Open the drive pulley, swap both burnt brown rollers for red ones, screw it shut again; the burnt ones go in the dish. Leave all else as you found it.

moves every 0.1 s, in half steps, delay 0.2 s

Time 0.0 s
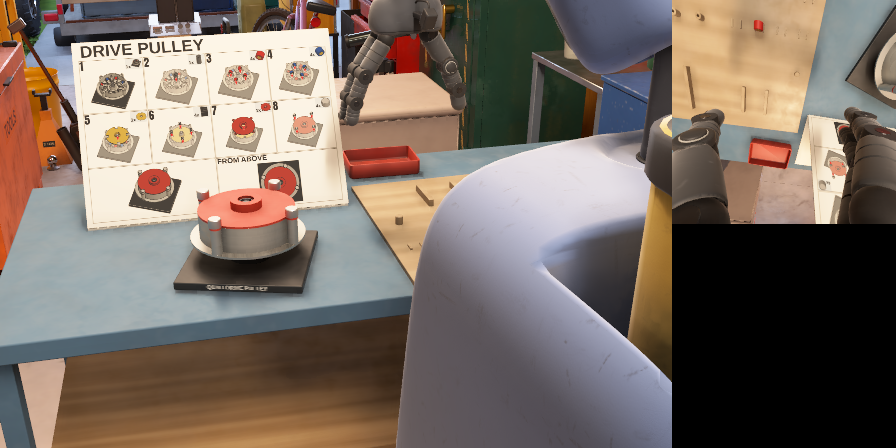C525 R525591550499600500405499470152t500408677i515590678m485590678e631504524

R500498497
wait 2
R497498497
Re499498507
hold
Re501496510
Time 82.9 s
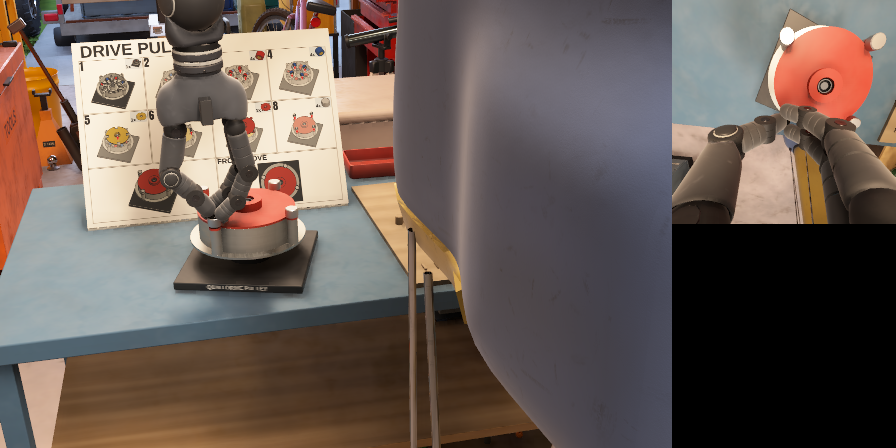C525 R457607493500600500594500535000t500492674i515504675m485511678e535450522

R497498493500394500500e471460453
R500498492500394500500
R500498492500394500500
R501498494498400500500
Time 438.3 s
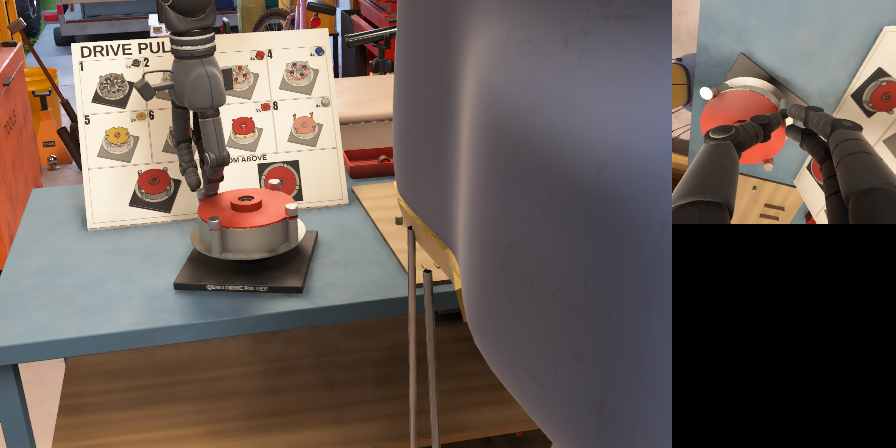C525 R452607517500600500453500588005t500486677i515513678m485512678e525436506

R500498498500506500500m500495500e516520530
R502500498500518500500t500500499m500495500e523530539
R503500496500536500500t500504498i500496499m500498499e534542554
R503500495500562500500e540552563
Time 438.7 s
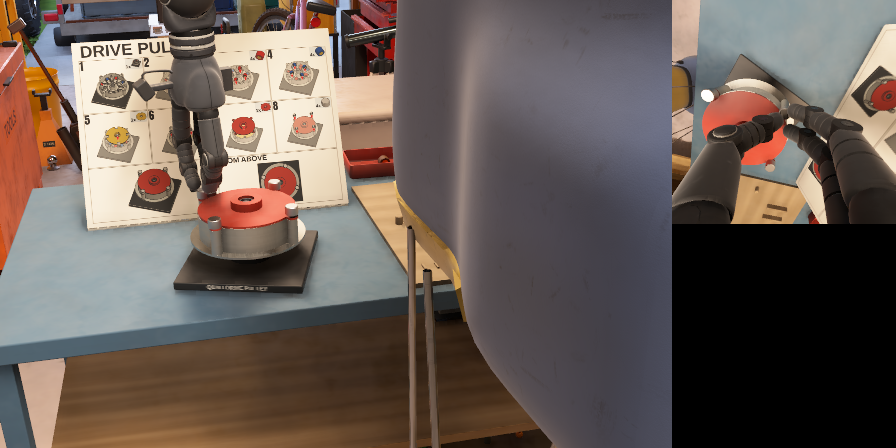C525 R452607517500600500456500590001t500488677i515513678m485509678e526437509

R503498495502582500500t500505499i500495499m500499499
R502500492502596500500
R500500490502604500500t500503499
R500502490500608500500t500503498m500499499
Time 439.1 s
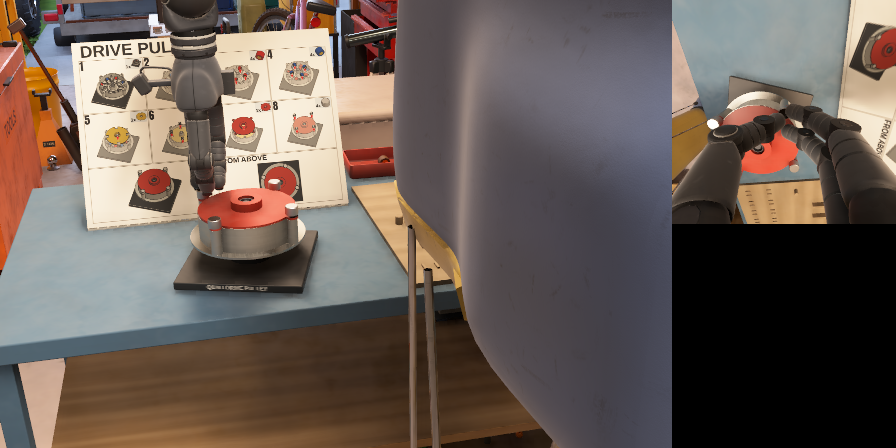C525 R452607516500600500502500600000t500491676i515511678m485507677e534445520

R498502489500610498500t500504498i500495498m500498499
R498502489500610498500
R496502489500610500500t500504498i500494498m500497499
R496502491500610500500t500505498
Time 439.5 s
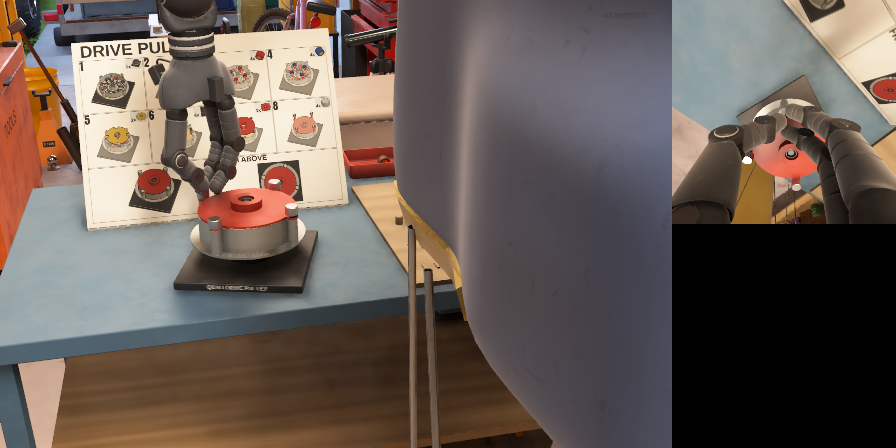C525 R452607515500600500573500569000t500492675i515511678m485507677e540455528

R495502493500608498500t500506498m500497499e507554518
R493502493500608498500t500507497i500493497m500496498
R493502494502608498500t500508496i500493497
R495502497500606500500t500509496i500492497m500496498
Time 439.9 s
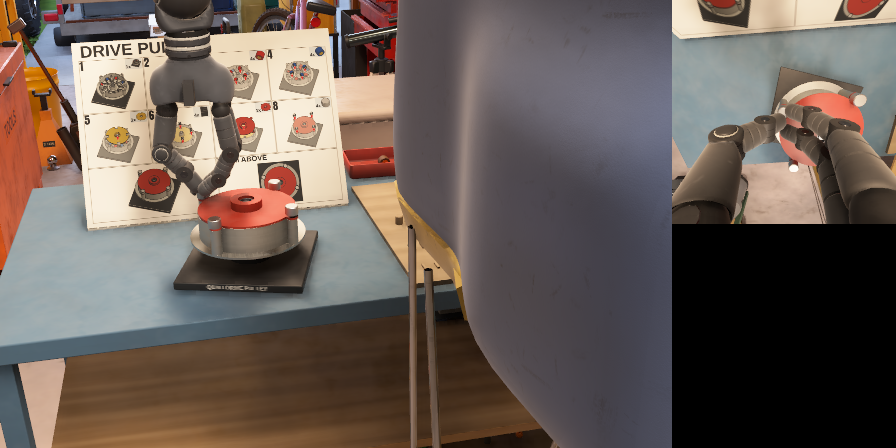C525 R451607514500600500600500496000t500492675i515510678m485505676e543466534

R494502499500602500500m500496498e504540509
R496502499500596500500t500511495i500491496m500495498e499530504
R496502499500590500500
R498502500500590500500
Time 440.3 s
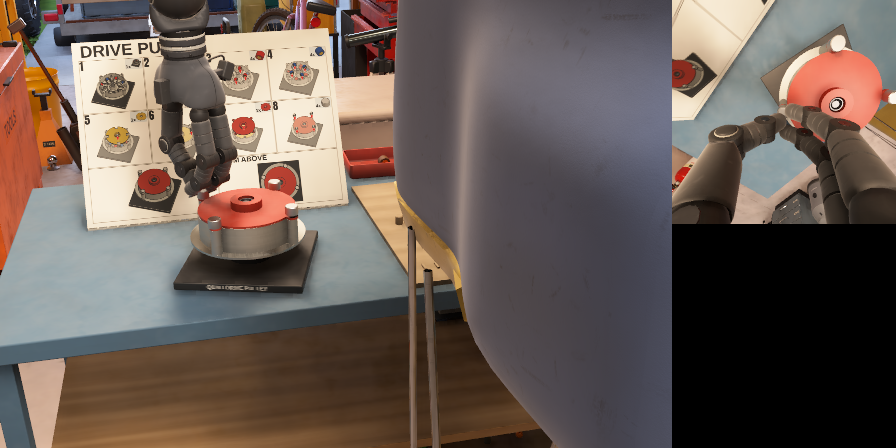C525 R449607515500600500570500429000t500492675i515510678m485505676e545476536

R498502502500598500500e505546507
R500502502500604500500
R502502502500604500500
R502502502500604500500
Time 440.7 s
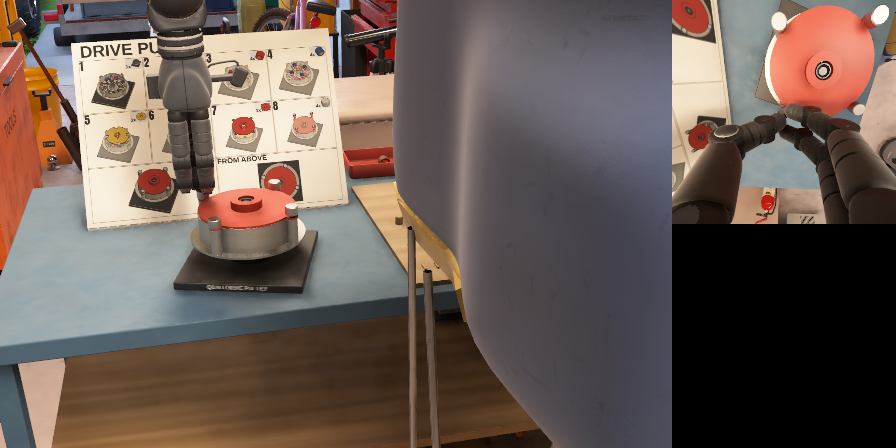C525 R448607516500600500509500400000t500492675i515510678m485504676e547483538

R504502501500604500500
R504502501500606500500e509538506
R506502499500604498500
R507502497500602498500
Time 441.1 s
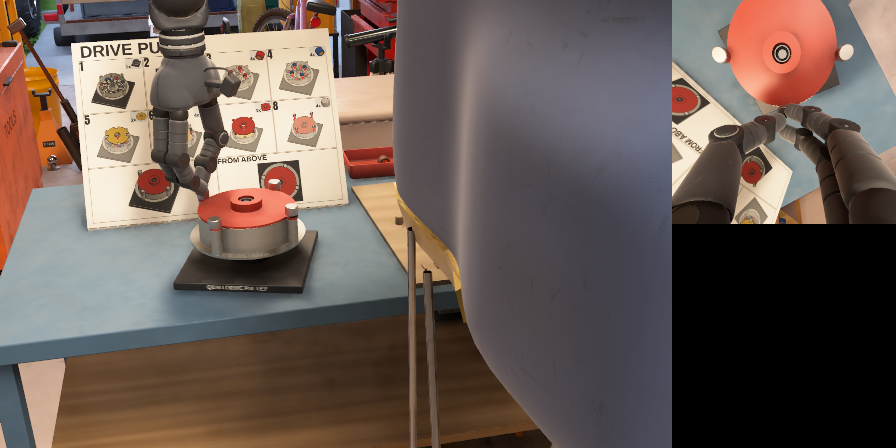C525 R449607518500600500438500422000t500492675i515510678m485504676e550492540

R507502497500600500500
R507502495502600500500
R507502493500600500500
R507502493500596500500e500504502
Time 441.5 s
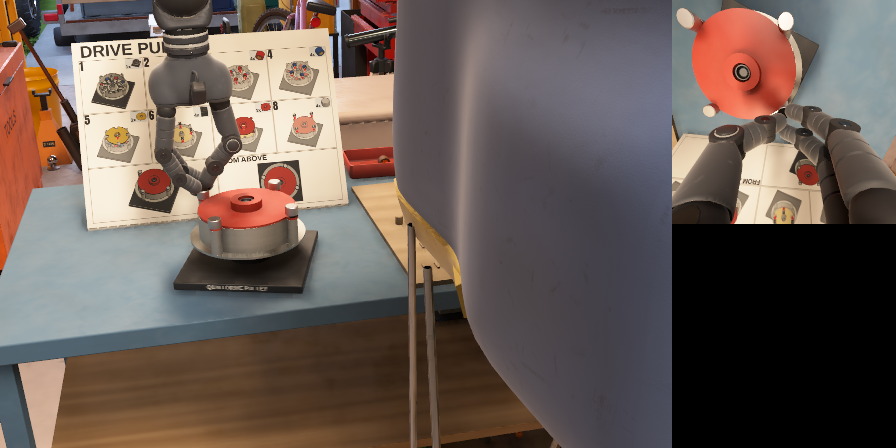C525 R450607519500600500403500476000t500492675i515511678m485504676e552499541

R506502493500592498500e500486500
R504502493500578498500e496500499
R501502494500546500500
R501502494500516500500
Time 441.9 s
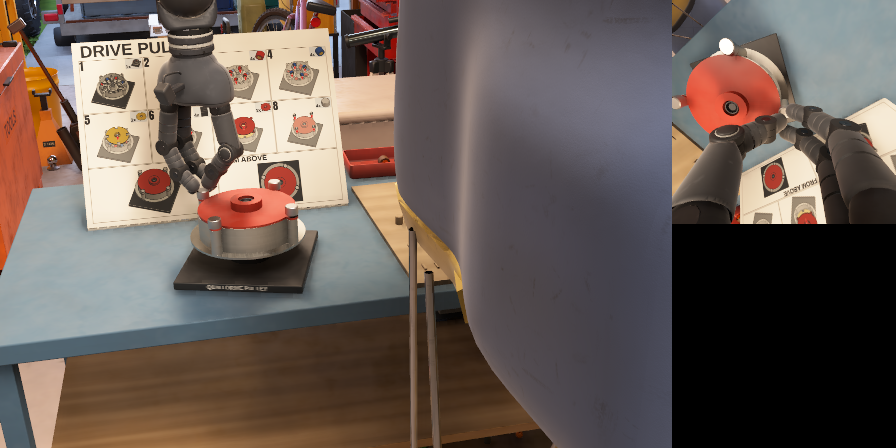C525 R451607519500600500410500544000t500493675i515511678m485504676e553501542

hold
hold
R499500496500498500500t500509496i500490496m500496498e492492498
R499500496500492500500t500504498i500493498m500500499e492478498
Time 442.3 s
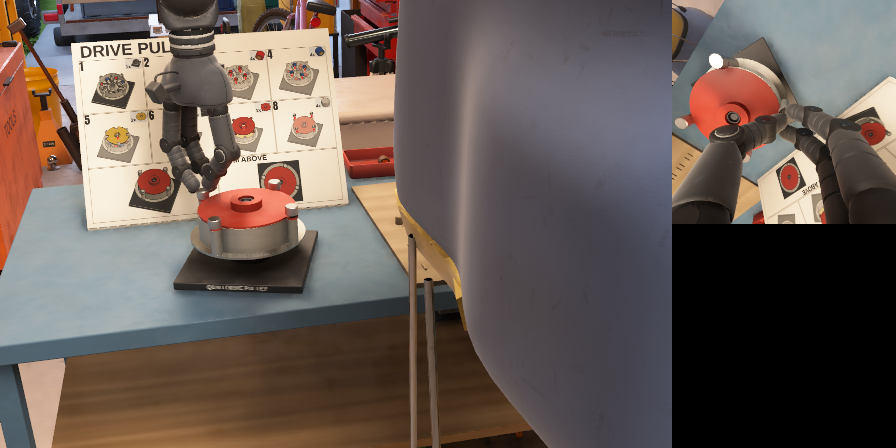C525 R452607518500600500421500561000t500493675i515512678m485504676e554502542

R497498495500474500500t500497500i500498499m500505501e488472498
R496498497500452500500t500493501i500501500m500508502
R495498497500428498500t500493502
R494498499498410498500i500502500
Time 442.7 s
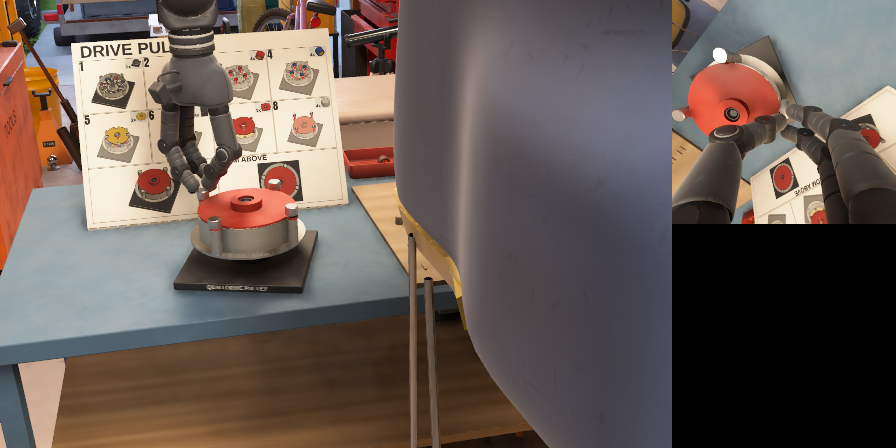C525 R451607518500600500414500551000t500492675i515511678m485507676e553498542

R492496498498402500500
R492498498500400500500
R493498494500398500500e486468491
R493496493498398500500e484458489
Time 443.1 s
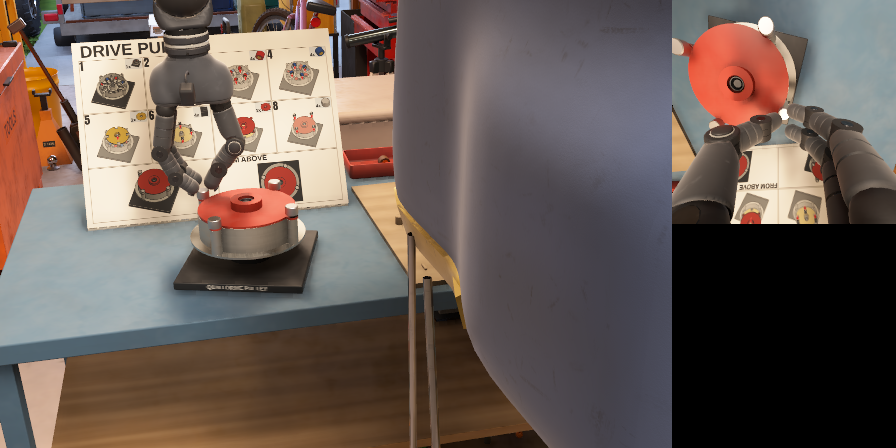C525 R450607518500600500401500487004t500486677i515513678m485512678e551493541

R495496493498398500500
R495498493500398500500
R498498491500398502500
R498496491498398502500e488458487
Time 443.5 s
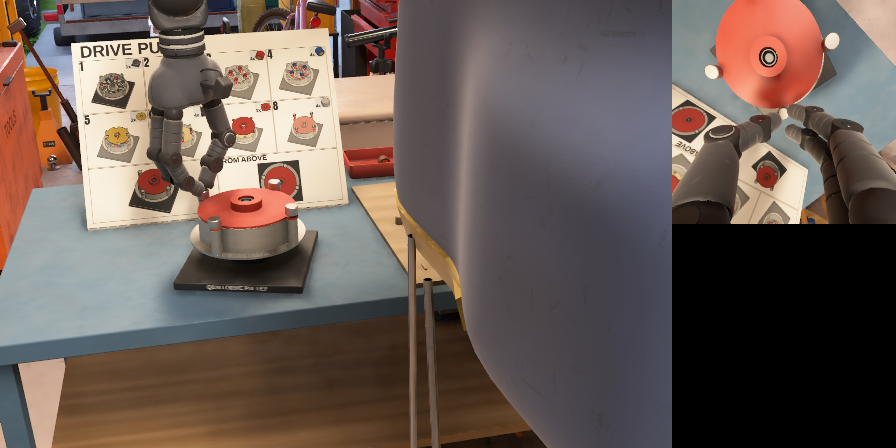C525 R449607517501600500436501423005t500485677i515513678m485512678e547484538

R500498492498396500500e483452482
R500498492500394500500
R504498491500394500500
R506498491500392500500
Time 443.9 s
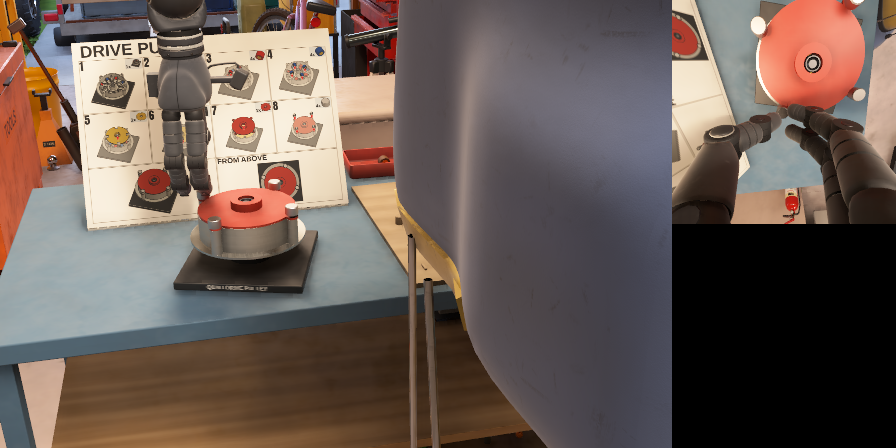C525 R449607516500600500508500400005t500485677i515513678m485512678e544474535

R506496493498392500500e486452479
R505496495498394500500e481450474
R507498495500394500500
R507498493500394500500
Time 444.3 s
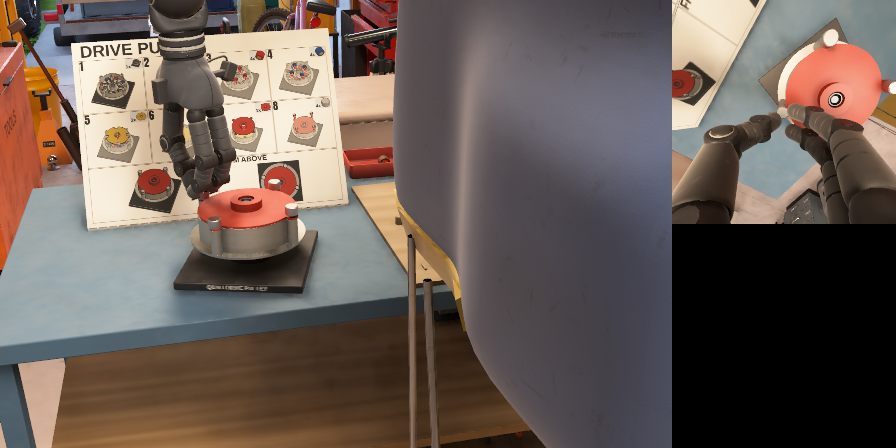C525 R449607515500600500576500435005t500485677i515513678m485512678e541464531

R508496500498394500500
R508496500498394500500e482454468
R508498500498394500500e478456465
R508496502500392500500e477456463
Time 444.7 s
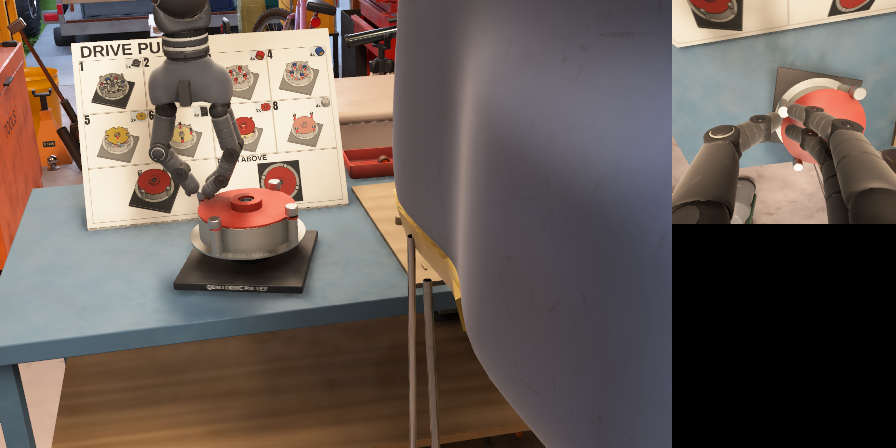C525 R451607514501600500600499508005t500485677i515513678m485512678e537454525

R505496503500392500500e477460463
R503496505498390500500i500499500
R503498505498390500500e472466456
R503498507498388500500
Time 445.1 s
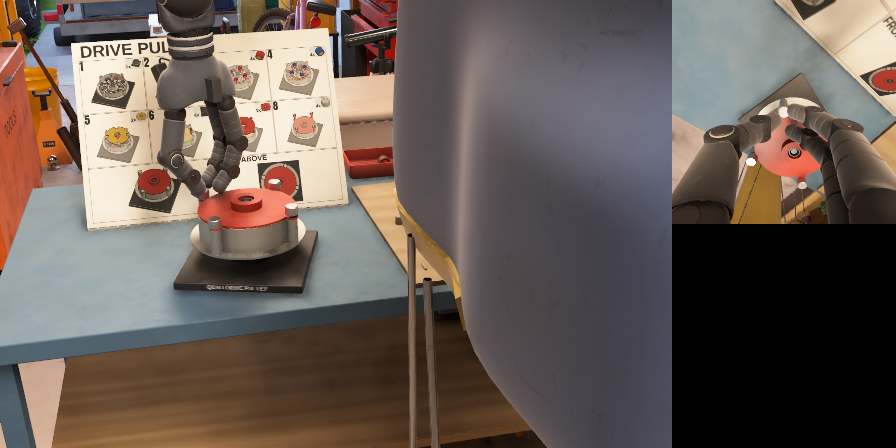C525 R452607515501600501564499577005t500485677i515513678m485512678e532444516

R501498504498392500500e475480462
R499498506498404500500e491500492
R499500506500412502500e501508506
R501500504500434500500e502510509
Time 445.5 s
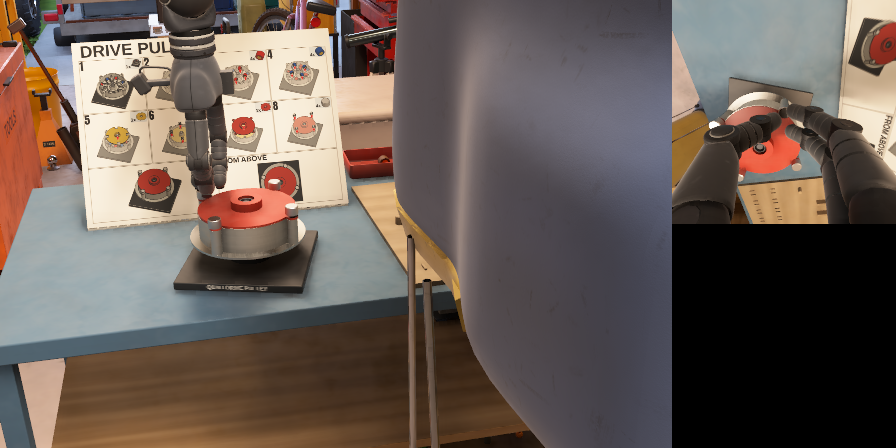C525 R453607516501600500498500600005t500485677i515513678m485512678e526436506

R502500500500468500500
hold
hold
hold
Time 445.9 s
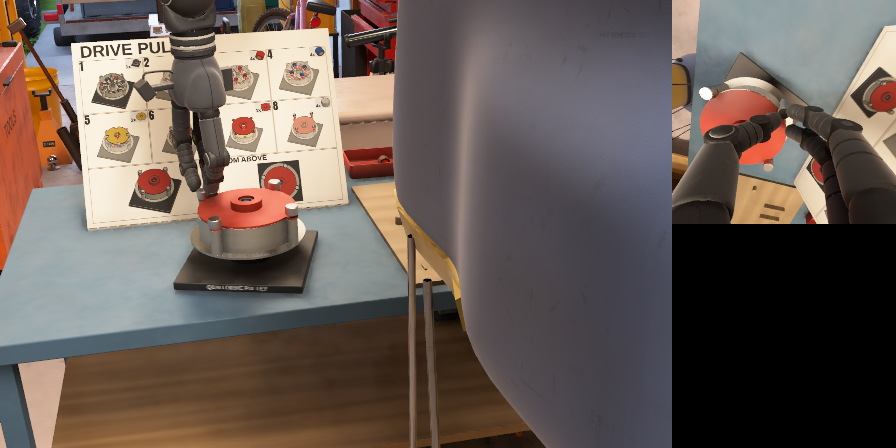C525 R452607517500600500453500588005t500485677i515513678m485512678e526437507

Ri500500501
Rt500506499i500501500m500496500
R500498498500502500500t500506500e505514513
R501500496500512500500t500501500m500496500e516524530
R501500496500526500500t500502498i500497499m500499499e527534546
R501500496500548500500t500504498i500495499m500499499e537550560
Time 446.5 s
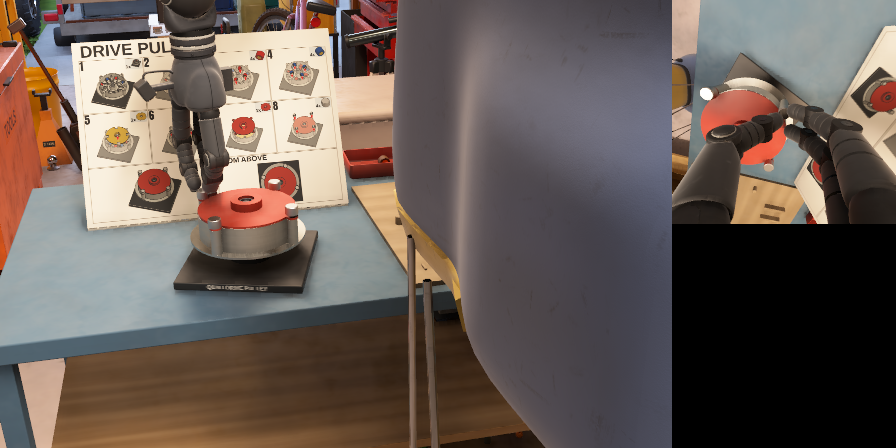C525 R452607517500600500453500588002t500488677i515513678m485511678e527438508

R503500495500574500500m500499499
R504500493502590500500
R500500490502600500500t500503499
R498500487502606498500t500503499i500497499m500498500
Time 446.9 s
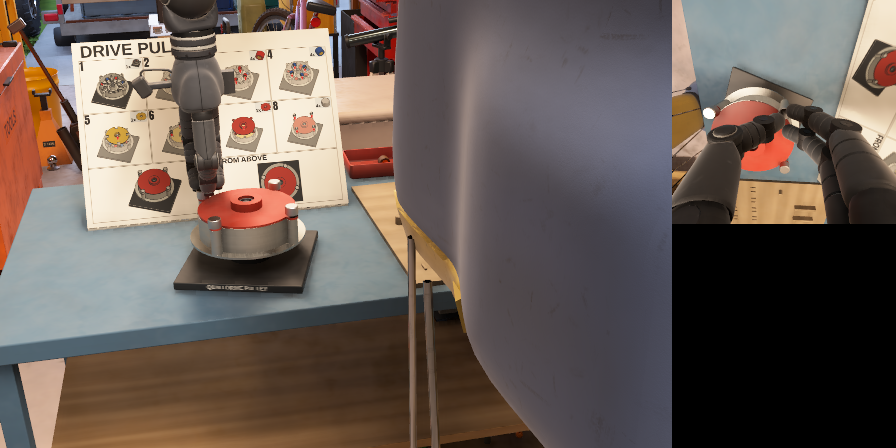C525 R452607517500600500486500599000t500490676i515511677m485508677e534445519

R498502487500608498500t500503499
R496502489500610500500i500496498m500498499
R496502491500610500500t500504498i500495498m500497499
R496502491502610500500i500494498
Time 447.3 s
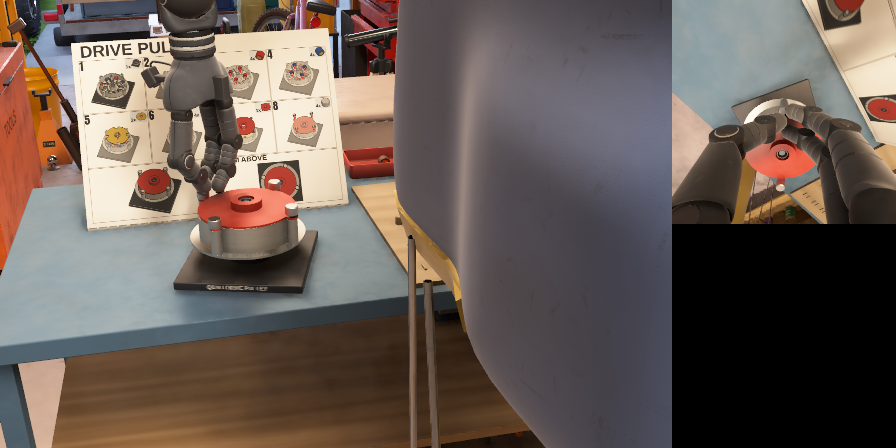C525 R452607515500600500557500582000t500492675i515511678m485507677e539455527

R495502493502608498500t500505498i500494498m500497499
R493502493500606498500t500506497m500497498
R493502496500604500500t500507496i500493497m500497498e505552515
R495502497500596500500t500508496m500496498
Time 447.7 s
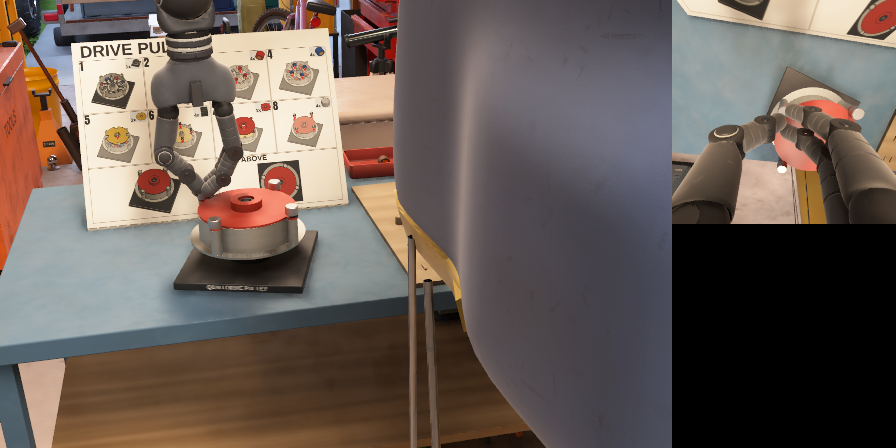C525 R451607514500600500599500516000t500492675i515510677m485506677e543466533

R496502499500590500500t500509496i500492497
R496502499500590500500t500510496m500496498e503530507
R496502501500596498500t500511495i500491497m500495498
R498502502502600498500
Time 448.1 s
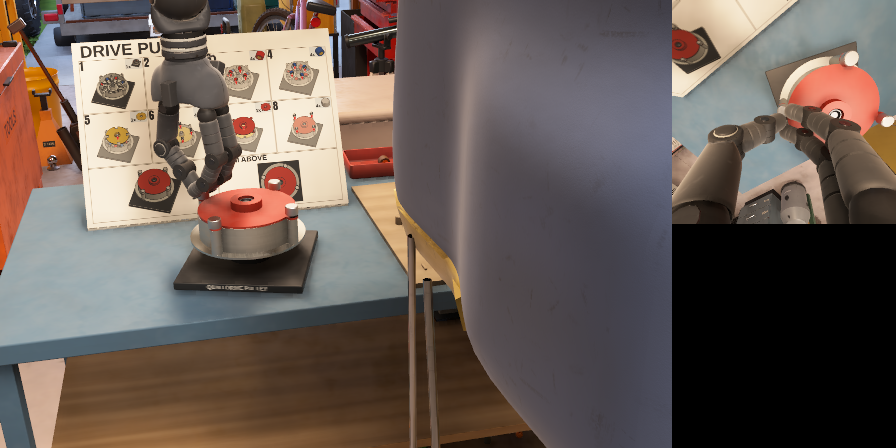C525 R450607514500600500585500448000t500491675i515510677m485505676e546476536

R500502502502604500500t500512494i500490496m500495498
R501502504500606500500e510546510
R501502504500606500500
R504502503500604500500
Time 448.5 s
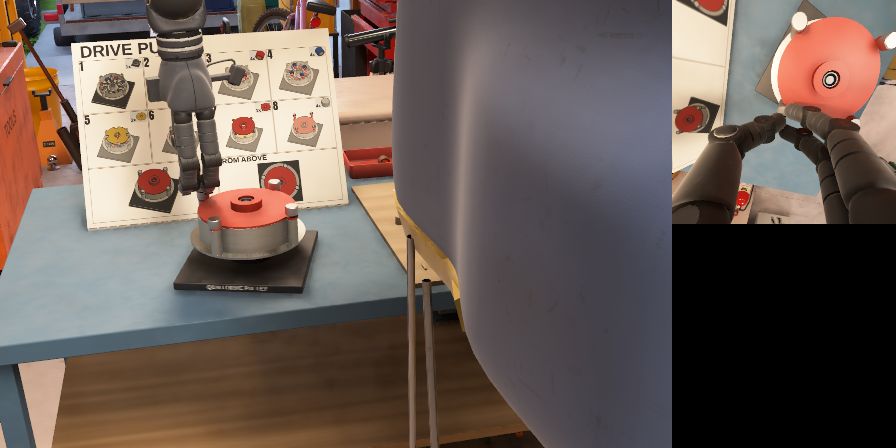C525 R448607515500600501539501408000t500491675i515510677m485504675e547483538

R506502501500604500500
R508502502500604498500
R508502500500604498500e507540504
R509502498500602498500e505538503
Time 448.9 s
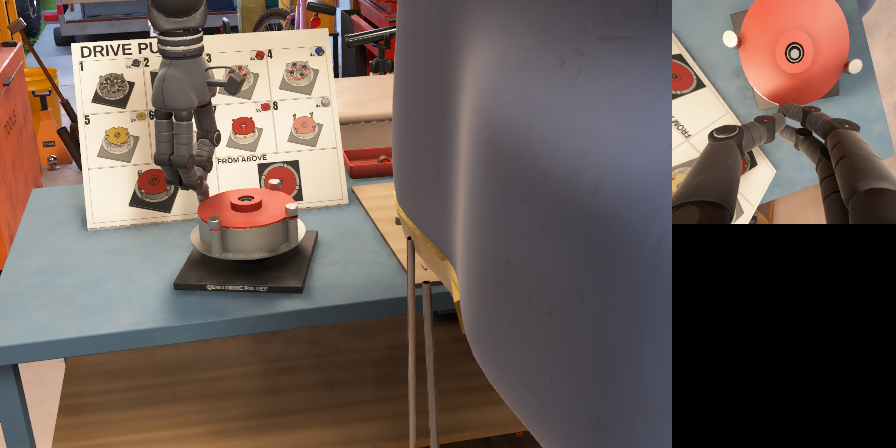C525 R448607517499600500455500411000t500491675i515510677m485504675e549492540

R509502496500602500500e507536506
R509502494500600500500
R510502492500600498500
R508502491500598498500e502516498
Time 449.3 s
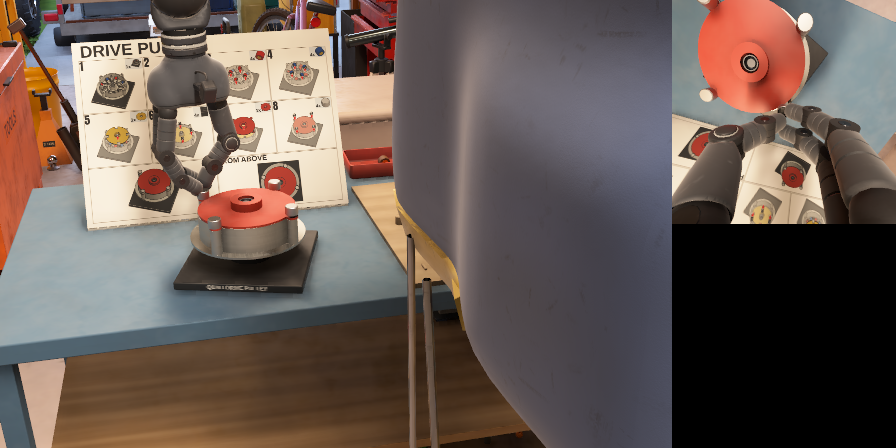C525 R449607519500600500406500465000t500492675i515510677m485504675e552499541

R506502491500594498500e500494500
R506502491500590500500e502502500
R504502491500566500500e502518500
R500504492500532500500e498514498
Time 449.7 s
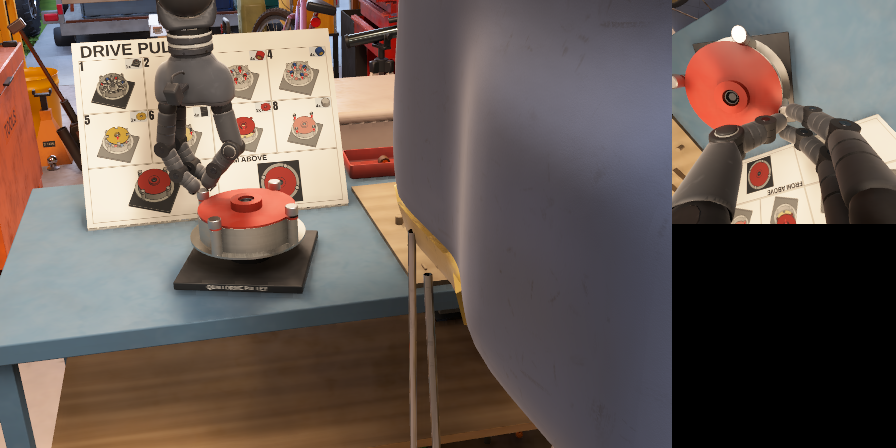C525 R451607519500600500406500535000t500492675i515511678m485504676e553501542

R499504496e494506499
Re494502499
R499502496
hold
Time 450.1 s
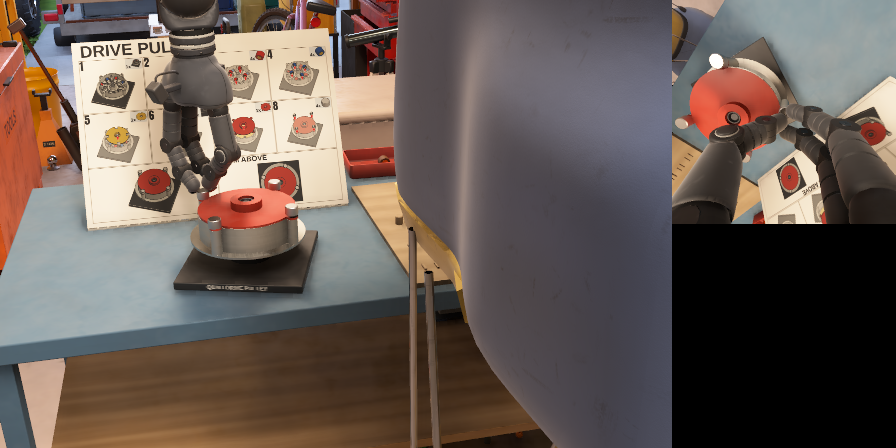C525 R452607518500600500421500562000t500493675i515512678m485504676e554503542

R499502496500498498500t500509496i500490496m500496498
R499500496500496498500t500502499i500495498m500502500e491486496
R499498496500482500500t500495501i500500499m500507502e492466498
R496498497500460500500t500493502i500501500m500508502
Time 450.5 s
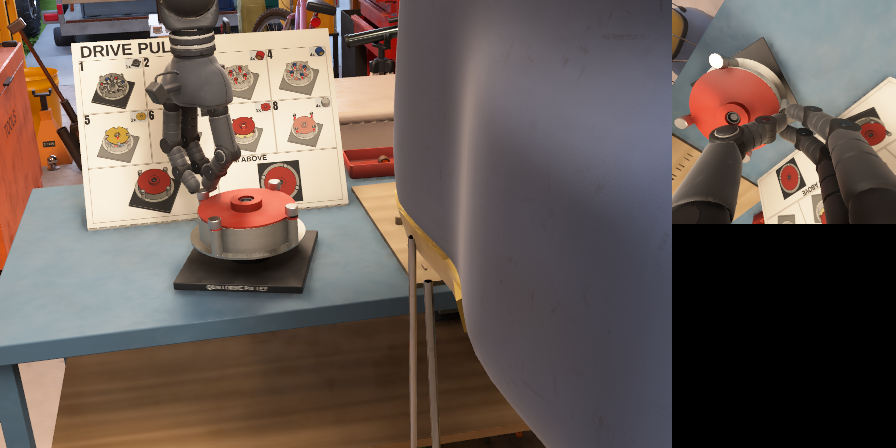C525 R452607518500600500421500561000t500493675i515512678m485504676e554503542

R495498497500436500500t500493502m500506502
R493498496500416500500i500501501
R492496498498404500500
R492496498498400500500
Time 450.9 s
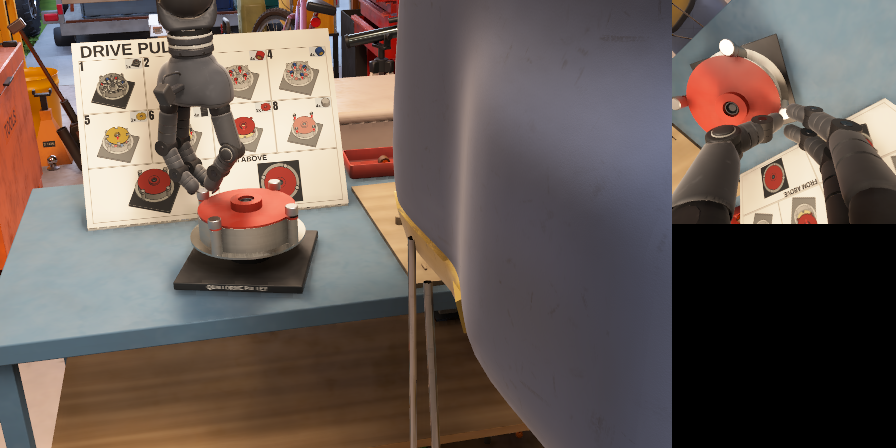C525 R451607518500600500407500538002t500487676i515512678m485511678e552496542

R493498496500400500500
R495498495500400500500
R495498493500398500500e484458489
R496498491500396500500
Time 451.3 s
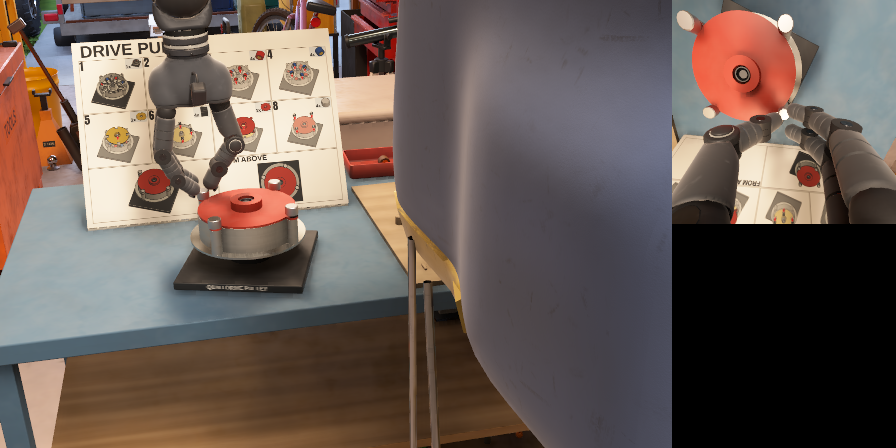C525 R450607518500600500406500467005t500486677i515513678m485512678e550490540

R496496491500396500500
R498498491498396500500
R498496491498396500500t500501500e485458485
R500498490498396500500e483452482
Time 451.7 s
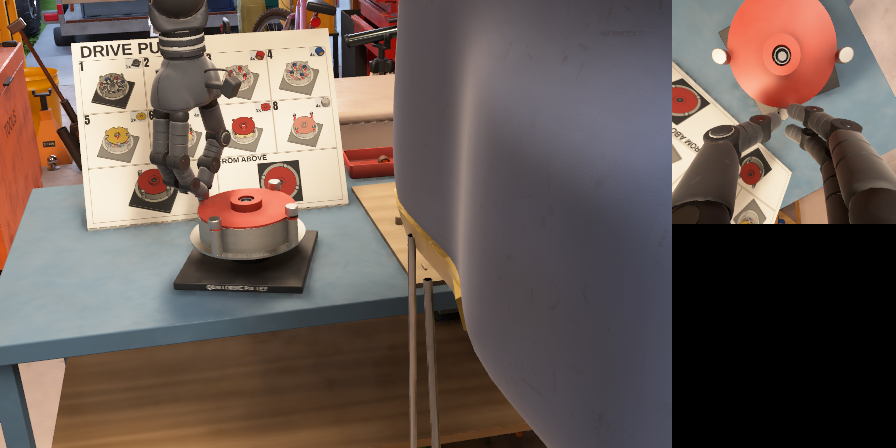C525 R449607517500600501454501411005t500485677i515513678m485512678e547481538

R502498490500394500500e485454483
R504496491500392502500e486452481
R506498491498390500500
R505498495498390500500
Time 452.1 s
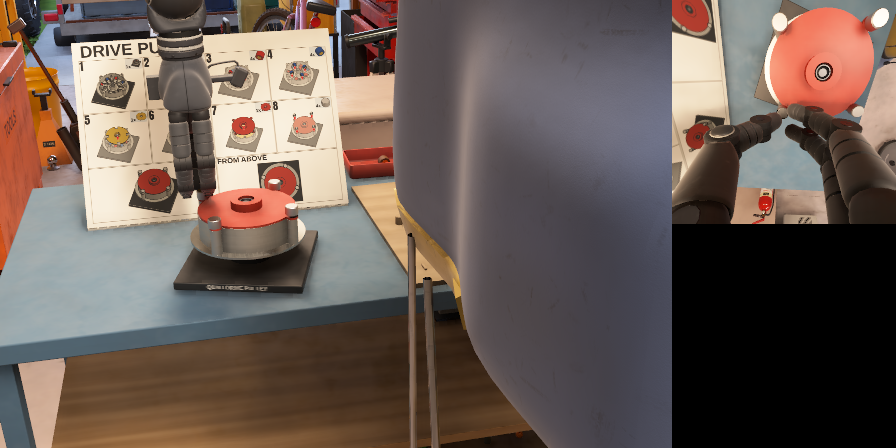C525 R449607515500600500530500405005t500486677i515513678m485512678e543471534

R507500495498390500500
R507500495500402500500
R505500497500440500500
R502498498
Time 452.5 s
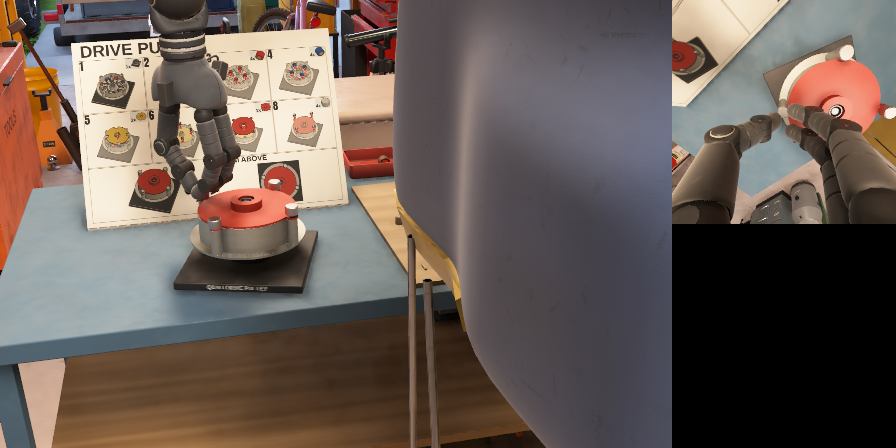C525 R450607514500600500585500447004t500486677i515513678m485512678e539461529

hold
hold
R500500498500502500500i500494500m500495500
R500500498500506500500e506522511
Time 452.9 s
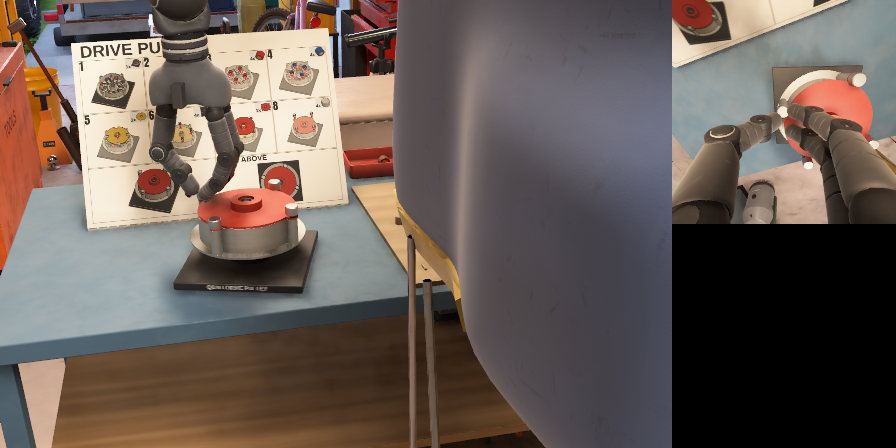C525 R450607514500600500598500481004t500486677i515513679m485512678e538458527

R498500498500518500500i500499499m500495500e516540524
R496500499500536502500t500506498i500496498m500498499
R496500501500566500500
R494500501502592500500t500506498i500494498m500499499
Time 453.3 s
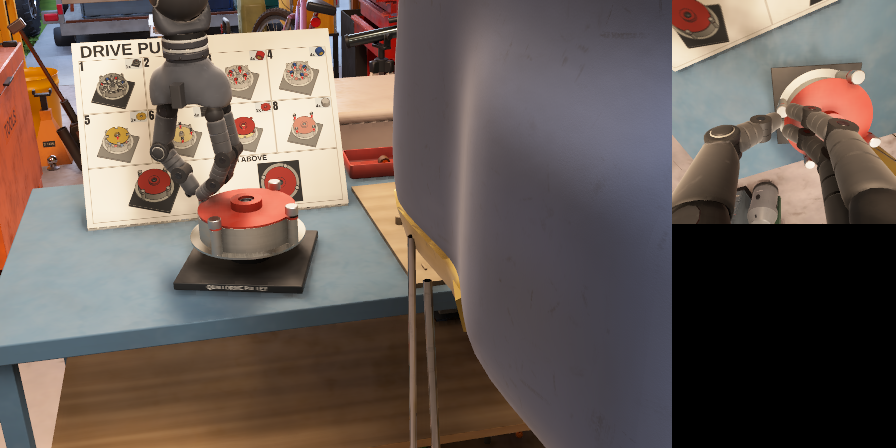C525 R450607514500600500597500475002t500486677i515511679m485508678e540461529

R494500501502604500500
R496502501500608500500e513554519
R495502503500604500500t500503499m500499499
R497502504502594500500i500495498m500498499e506532509
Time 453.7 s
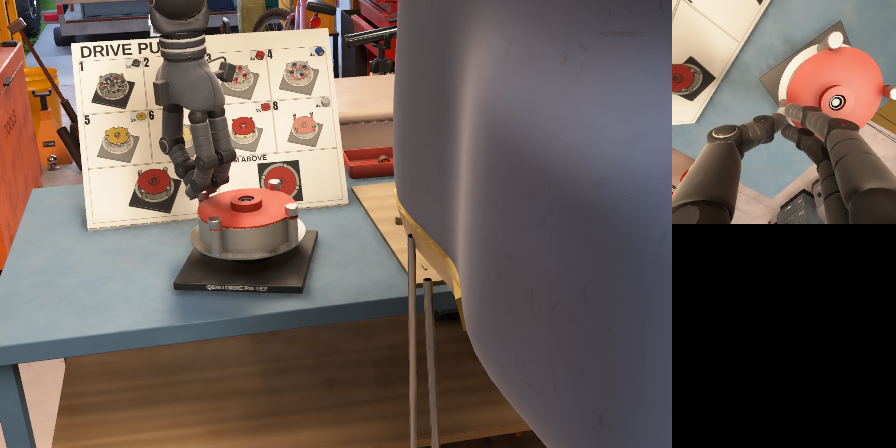C525 R449607515500600500566500425000t500491675i515510678m485507677e543471534

R499502504502590500500t500504498m500498499
R501502504500596500500e506540509
R501502504500604500500t500506498i500493498m500497499
R503502505500606500500
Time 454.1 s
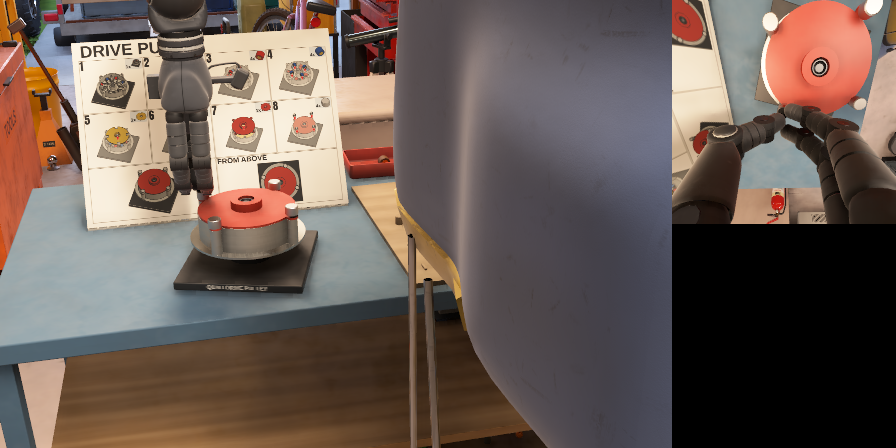C525 R448607516500600501502501400000t500490675i515509678m485506677e545478537

R505502503500604500500t500507497i500492497m500497499e512546511
R505504503500602498500
R506504501502604498500t500508496i500491496m500496498
R506502501502604500500
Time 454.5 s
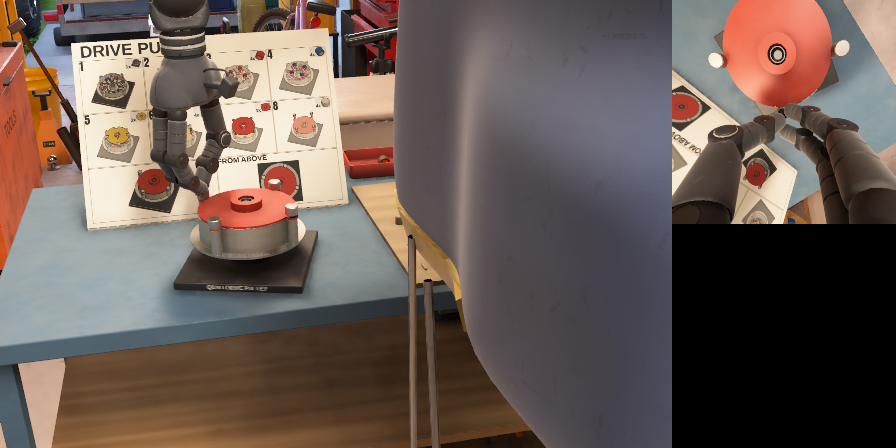C525 R449607518500600500433500426000t500491675i515510678m485505676e549486539

R506502499502604500500t500510495i500489495m500495497
R506502499500604500500e511540506
R506502499500602500500
R506502501502600500500t500511495i500488495m500494498
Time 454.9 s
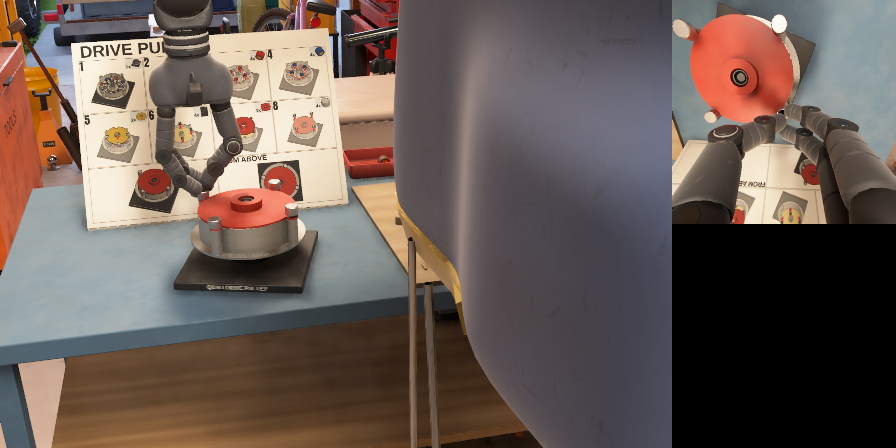C525 R450607518500600500400500491000t500492675i515510678m485504676e551495541

R507502504502582498500
R505502505502544498500
hold
R505502507502504500500
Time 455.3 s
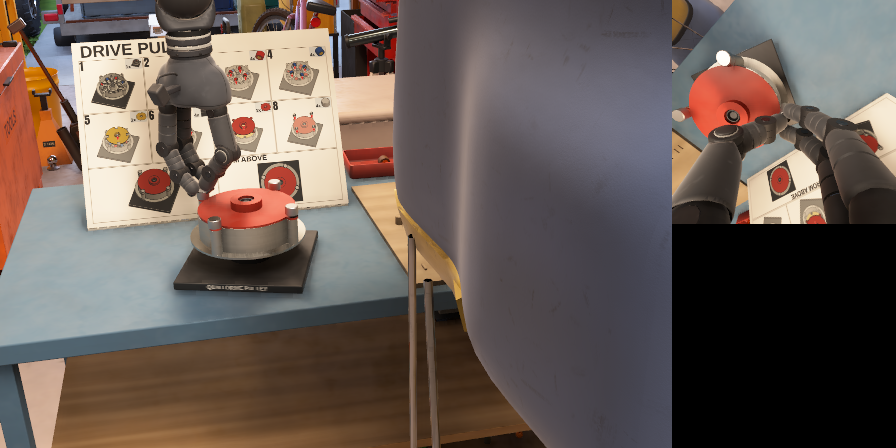C525 R451607517500600499417500556000t500493674i515508678m485504676e553502542

R502498498500500500500
hold
hold
R502498500i500490495m500494497
